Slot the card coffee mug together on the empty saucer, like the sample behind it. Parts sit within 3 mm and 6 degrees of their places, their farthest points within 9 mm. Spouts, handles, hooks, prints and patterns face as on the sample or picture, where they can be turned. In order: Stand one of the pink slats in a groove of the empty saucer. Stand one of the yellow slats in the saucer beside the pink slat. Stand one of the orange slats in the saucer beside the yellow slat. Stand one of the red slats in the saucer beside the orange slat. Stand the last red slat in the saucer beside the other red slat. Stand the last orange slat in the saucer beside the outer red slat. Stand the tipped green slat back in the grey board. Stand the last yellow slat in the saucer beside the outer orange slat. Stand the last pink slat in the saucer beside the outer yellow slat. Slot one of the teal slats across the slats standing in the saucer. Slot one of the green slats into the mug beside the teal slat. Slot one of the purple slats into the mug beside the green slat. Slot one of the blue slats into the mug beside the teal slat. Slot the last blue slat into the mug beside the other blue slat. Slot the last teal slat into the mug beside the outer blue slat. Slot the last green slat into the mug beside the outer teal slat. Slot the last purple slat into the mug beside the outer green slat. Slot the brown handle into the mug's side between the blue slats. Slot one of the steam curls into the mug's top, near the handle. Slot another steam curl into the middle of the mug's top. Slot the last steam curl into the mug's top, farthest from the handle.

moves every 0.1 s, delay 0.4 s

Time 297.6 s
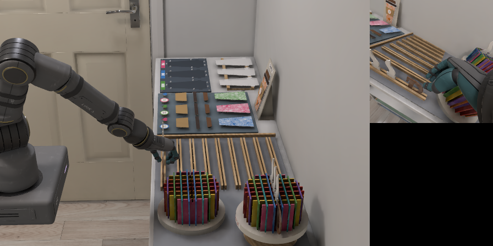C528 R482722610499591542600500503012t512527605i518551605m504552605e405627561

hold
hold
R500505499502500501500
R500511498504500501500
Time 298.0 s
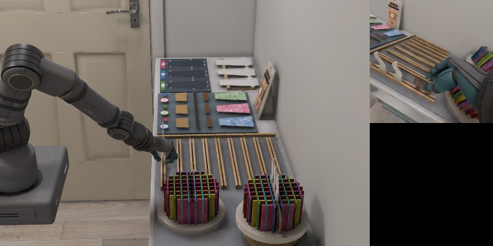C528 R482722612499590543600500503012t512527605i518551605m504552605e407628560

R501517498
R501519499
R501515500
R500509500
hold
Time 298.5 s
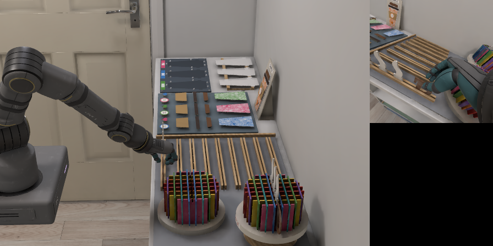C528 R482726612498589546600501503012t512527605i518551605m504552605e408631557

hold
hold
Rt501506500i500494500m500494500
Ri500492499m500492499
